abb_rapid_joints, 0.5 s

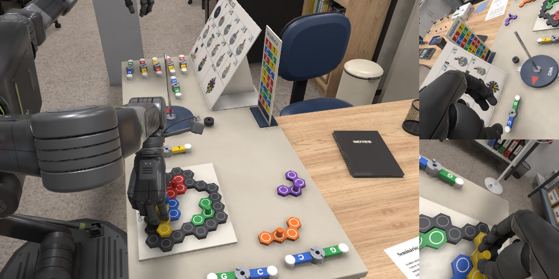R joints 125 40 -129 124 -87 100 1, 376 -277 46, 5 -3 -100, -23 -97 2, 8, tips 15 32 125, 24 55 126, 6 56 125, -10 40 64, -21 39 58. L joints 91 77 -39 112 108 -94 -1, 387 329 284, 0 0 -100, -75 66 0, 27, tips 15 -26 124, 24 -68 125, 6 -68 125, -10 -40 66, -22 -39 59. Torso joints 200. Base. Camera 376 -760 647, 17 75 -64, 98 -21 0
T_ROB_R: MoveAbsJ [124.5,40.1,-128.7,124.1,-87.0,99.8,0.6], vmax, fine, tool0;
T_ROB_R: g_MoveTo 7.9;
T_ROB_R: Set_thumb [14.7,32.3,124.7];
T_ROB_R: Set_index [23.8,54.5,125.7];
T_ROB_R: Set_middle [6.0,55.9,124.8];
T_ROB_R: Set_ring [-9.8,40.1,64.5];
T_ROB_R: Set_little [-21.0,39.0,58.0];
T_ROB_L: MoveAbsJ [90.9,77.4,-39.1,112.1,108.3,-93.9,-0.7], vmax, fine, tool0;
T_ROB_L: g_MoveTo 27.3;
T_ROB_L: Set_thumb [15.3,-25.7,124.1];
T_ROB_L: Set_index [23.9,-67.8,124.9];
T_ROB_L: Set_middle [5.9,-68.2,125.1];
T_ROB_L: Set_ring [-9.9,-40.3,66.1];
T_ROB_L: Set_little [-21.6,-39.3,59.0];
Set_torso [199.8];
Set_base [0.0,0.0,0.0];

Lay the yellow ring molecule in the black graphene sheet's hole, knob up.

T_ROB_R: MoveAbsJ [123.2,39.8,-129.1,123.9,-88.2,99.1,1.3], vmax, fine, tool0;
T_ROB_R: g_MoveTo 6.7;
T_ROB_R: Set_middle [6.0,56.2,124.7];
T_ROB_R: Set_ring [-10.0,40.4,63.7];
T_ROB_R: Set_little [-21.4,39.1,57.5];
T_ROB_L: g_MoveTo 27.5;
T_ROB_L: Set_thumb [15.4,-25.0,123.8];
T_ROB_L: Set_index [23.9,-67.7,124.9];
T_ROB_L: Set_middle [5.9,-68.7,125.1];
T_ROB_L: Set_ring [-9.9,-40.3,66.2];
T_ROB_L: Set_little [-21.3,-39.3,58.8];
Set_base [0.0,0.1,0.0];
